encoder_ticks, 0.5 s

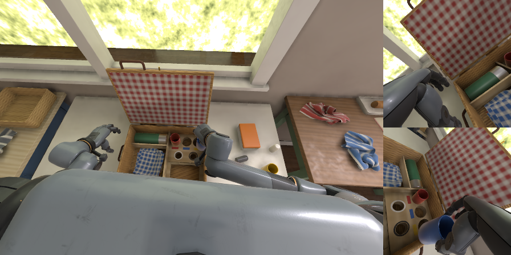R joints 11 40 -71 125 -11 -69 42, 369 -21 983, 12 -17 -98, 80 61 -1, 32, tips 17 13 124, 26 78 125, 6 44 64, -13 42 57. L joints -51 40 1 130 17 -32 22, 323 393 980, 10 0 -99, -99 -5 -10, 76, tips 17 -1 123, 28 -92 125, 6 -93 124, -17 -93 121. Torso joints 865. Base. Head 6 63. Camera 113 6 1600, 45 5 -89, 10 -99 0
2173,2499,1243,3469,1928,1264,2530,32,17,13,124,26,78,125,6,44,64,-13,42,57,1468,2505,2059,3525,2244,1681,2304,76,17,-1,123,28,-92,125,6,-93,124,-17,-93,121,865,0,0,2048,2114,2764

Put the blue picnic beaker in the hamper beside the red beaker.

2264,2352,1238,3312,1968,1256,2529,17,19,25,123,25,67,124,6,44,64,-13,41,57,1467,2505,2059,3524,2245,1682,2304,76,17,-1,123,28,-92,125,6,-93,124,-17,-94,121,866,0,0,2048,2113,2764
